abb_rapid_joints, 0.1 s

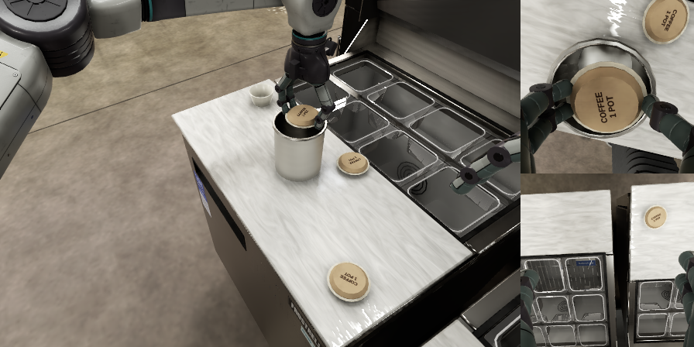R joints 140 10 -105 72 132 -98 -31, 579 -18 366, 0 0 -100, 0 100 0, 126, tips 0 -75 146, 12 74 147, -12 74 147. L joints -49 139 39 57 -55 83 -75, 665 424 165, -1 2 -100, 23 -97 -2, 61, tips 0 40 145, 12 -38 146, -12 -38 146. Torso joints 241. Camera 320 -30 599, 31 61 -73, 86 -51 -5
T_ROB_R: MoveAbsJ [140.4,10.2,-105.3,72.2,131.6,-97.6,-31.0], vmax, fine, tool0;
T_ROB_R: g_MoveTo 126.1;
T_ROB_R: Set_thumb [0.0,-74.9,145.6];
T_ROB_R: Set_index [11.5,73.6,146.7];
T_ROB_R: Set_middle [-11.5,73.6,146.7];
T_ROB_L: MoveAbsJ [-49.1,138.7,38.6,56.6,-55.3,82.7,-75.0], vmax, fine, tool0;
T_ROB_L: g_MoveTo 60.8;
T_ROB_L: Set_thumb [0.0,39.6,145.3];
T_ROB_L: Set_index [11.5,-38.3,146.5];
T_ROB_L: Set_middle [-11.5,-38.4,146.5];
Set_torso [240.7];

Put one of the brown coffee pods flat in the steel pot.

T_ROB_R: MoveAbsJ [140.3,10.3,-105.3,72.1,131.6,-97.6,-31.1], vmax, fine, tool0;
T_ROB_L: MoveAbsJ [-48.7,137.8,38.2,57.5,-55.7,82.5,-75.1], vmax, fine, tool0;
T_ROB_L: g_MoveTo 46.0;
T_ROB_L: Set_thumb [0.0,27.6,143.6];
T_ROB_L: Set_index [11.5,-29.7,145.7];
T_ROB_L: Set_middle [-11.5,-29.0,145.5];
